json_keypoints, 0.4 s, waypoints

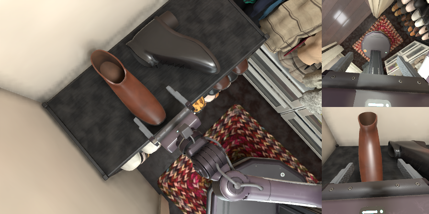R 537 -386 1023, 68 -63 -37, -67 -75 5, 110. L 293 36 1170, 0 0 -100, 0 -100 0, 110. Camera 508 -280 1912, 1 -12 -99, -100 -7 -1
{"right": {"points": [454.8, -310.3, 1067.6, 579.8, -337.7, 1020.3, 493.4, -434.6, 1026.5]}, "left": {"points": [293.7, 35.8, 1290.3, 293.5, -29.1, 1170.2, 293.4, 100.9, 1170.4]}}

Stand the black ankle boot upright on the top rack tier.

{"right": {"points": [443.5, -386.6, 1118.4, 544.7, -391.6, 1027.1, 471.8, -497.7, 1044.4]}, "left": {"points": [295.3, 34.5, 1289.8, 295.2, -30.3, 1169.7, 295.1, 99.7, 1169.9]}}
